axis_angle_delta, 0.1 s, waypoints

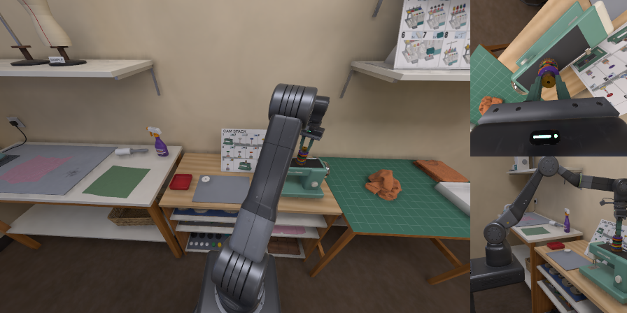R 613 -314 310, -1 0 -100, 57 82 0, 27. Base. Camera -81 3 776, 79 5 -62, 7 -100 0

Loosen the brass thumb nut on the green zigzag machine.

position: 0.1 0.0 0.1; rotation: 0.18 0.14 -0.97 0.3; gripper: 3.7
base: 0.0 0.0 0.0
